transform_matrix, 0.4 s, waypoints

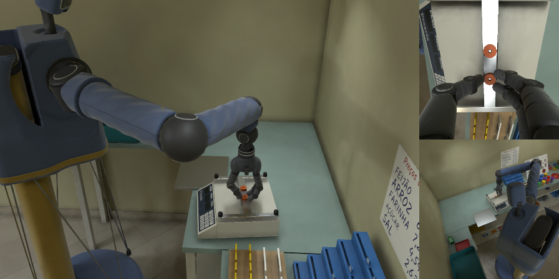R 578 -534 128, 1 0 -100, 88 -47 1, 17, tips 0 -21 177, 15 18 178, -15 18 178. Base. Camera -79 -1553 1048, 39 78 -49, 89 -45 -1
matrix: 0.470 0.883 0.008 0.578 0.883 -0.470 0.001 -0.534 0.005 0.007 -1.000 0.128; gripper: 0.017; thumb: 0.000 -0.021 0.177; index: 0.015 0.018 0.178; middle: -0.015 0.018 0.178
base: 0.000 0.000 0.000

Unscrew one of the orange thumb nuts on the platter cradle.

matrix: -0.050 0.999 0.005 0.578 0.999 0.050 -0.002 -0.536 -0.002 0.005 -1.000 0.129; gripper: 0.000; thumb: 0.000 -0.009 0.173; index: 0.015 0.009 0.176; middle: -0.015 0.010 0.175
